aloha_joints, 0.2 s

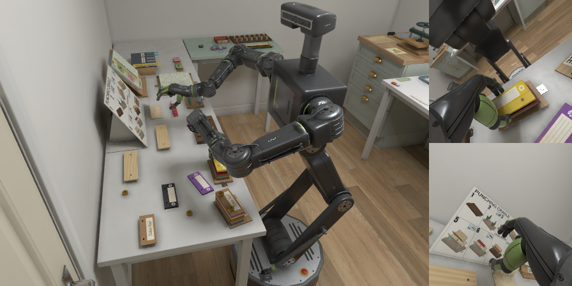R joints 56 78 -79 124 -13 -64 100, 525 -380 175, 64 -20 -74, 71 -23 67, 60, tips 15 9 124, 23 84 125, 6 84 125, -10 40 66, -22 39 59. L joints 72 6 -85 84 105 -97 -101, 336 -36 71, 5 -1 -100, 100 0 5, 51, tips 15 -12 124, 24 -77 125, 6 -78 125, -10 -41 59, -21 -41 53. Torso joints 464. Base. Camera 602 979 927, -19 -78 -60, -97 23 1
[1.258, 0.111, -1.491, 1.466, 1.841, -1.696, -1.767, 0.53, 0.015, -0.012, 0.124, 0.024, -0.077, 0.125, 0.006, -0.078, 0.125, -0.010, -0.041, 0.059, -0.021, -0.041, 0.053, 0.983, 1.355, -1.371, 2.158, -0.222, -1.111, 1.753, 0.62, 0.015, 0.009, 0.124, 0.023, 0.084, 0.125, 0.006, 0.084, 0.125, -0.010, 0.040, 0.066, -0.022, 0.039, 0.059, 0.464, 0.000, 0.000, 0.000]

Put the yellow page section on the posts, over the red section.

[1.255, 0.119, -1.491, 1.473, 1.839, -1.694, -1.767, 0.37, 0.016, -0.018, 0.125, 0.024, -0.074, 0.125, 0.006, -0.075, 0.125, -0.010, -0.041, 0.059, -0.021, -0.041, 0.053, 0.983, 1.354, -1.371, 2.158, -0.222, -1.111, 1.753, 0.62, 0.015, 0.010, 0.124, 0.023, 0.084, 0.125, 0.006, 0.084, 0.125, -0.010, 0.041, 0.066, -0.021, 0.039, 0.060, 0.464, 0.000, 0.000, 0.000]
